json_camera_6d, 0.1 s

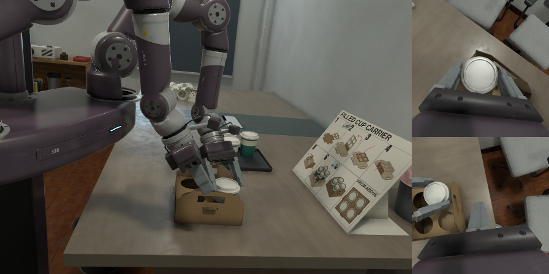R 1 117 741, 46 85 27, 8 27 -96, 0. L 57 135 886, 27 92 -27, -83 9 -55, 79. Base. Camera 493, 10 -94 -31
{"right": {"position": [0.001, 0.117, 0.741], "rotation": [0.886, -0.461, -0.053, 0.080, 0.265, -0.961], "gripper": 0.000}, "left": {"position": [0.057, 0.135, 0.886], "rotation": [0.488, -0.372, -0.790, -0.829, 0.086, -0.553], "gripper": 0.079}, "base": [0.000, 0.000, 0.000]}

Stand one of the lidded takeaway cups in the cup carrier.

{"right": {"position": [0.002, 0.117, 0.741], "rotation": [0.886, -0.461, -0.053, 0.080, 0.265, -0.961], "gripper": 0.000}, "left": {"position": [0.057, 0.136, 0.886], "rotation": [0.490, -0.369, -0.789, -0.828, 0.086, -0.554], "gripper": 0.075}, "base": [0.000, 0.000, 0.000]}
